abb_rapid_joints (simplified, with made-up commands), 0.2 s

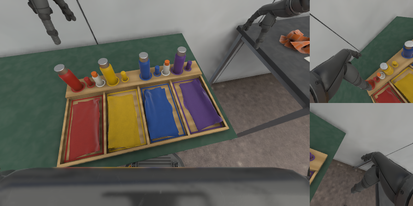R joints 100 66 -80 92 76 -71 27, 560 -387 1023, 0 0 -100, 100 0 0, 96, tips 15 -12 123, 24 106 124, 7 106 125, -10 40 66, -21 39 59. L joints 115 63 -79 114 81 -90 52, 463 270 1112, 0 0 -100, -100 -2 0, 96, tips 15 12 123, 24 -105 125, 6 -107 125, -10 -40 66, -22 -39 59. Torso joints 245. Base. Head 0 57. Camera 101 0 1315, 47 0 -88, 0 -100 0
T_ROB_R: MoveAbsJ [99.7,66.1,-79.5,92.0,76.2,-71.4,27.0], v10, fine, tool0;
T_ROB_R: g_MoveTo 96.0;
T_ROB_R: Set_thumb [14.9,-12.0,123.0];
T_ROB_R: Set_index [23.6,106.2,124.1];
T_ROB_R: Set_middle [6.5,106.1,125.4];
T_ROB_R: Set_ring [-9.6,39.7,66.2];
T_ROB_R: Set_little [-21.5,39.5,59.2];
T_ROB_L: MoveAbsJ [115.2,62.7,-78.6,114.2,81.2,-90.2,51.9], v10, fine, tool0;
T_ROB_L: g_MoveTo 96.0;
T_ROB_L: Set_thumb [14.7,12.0,122.8];
T_ROB_L: Set_index [23.8,-105.1,124.5];
T_ROB_L: Set_middle [6.3,-106.5,125.5];
T_ROB_L: Set_ring [-10.1,-39.7,66.2];
T_ROB_L: Set_little [-21.6,-38.7,59.5];
Set_torso [245.4];
Set_base [0.0,0.0,0.0];
Set_head [0.0,57.3];

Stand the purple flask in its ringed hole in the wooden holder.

T_ROB_R: Set_thumb [14.7,-12.3,123.4];
T_ROB_R: Set_index [23.6,106.3,124.4];
T_ROB_R: Set_middle [6.5,106.3,125.3];
T_ROB_R: Set_ring [-9.6,39.8,66.4];
T_ROB_R: Set_little [-21.4,39.5,59.2];
T_ROB_L: MoveAbsJ [115.2,64.8,-78.0,114.0,81.6,-90.5,50.1], v80, fine, tool0;
T_ROB_L: g_MoveTo 95.7;
T_ROB_L: Set_thumb [14.8,11.3,122.6];
T_ROB_L: Set_index [23.7,-105.2,124.5];
T_ROB_L: Set_middle [6.2,-106.7,125.5];
T_ROB_L: Set_ring [-10.2,-40.2,65.9];
T_ROB_L: Set_little [-21.3,-38.7,59.6];
Set_base [0.2,-0.1,0.0];
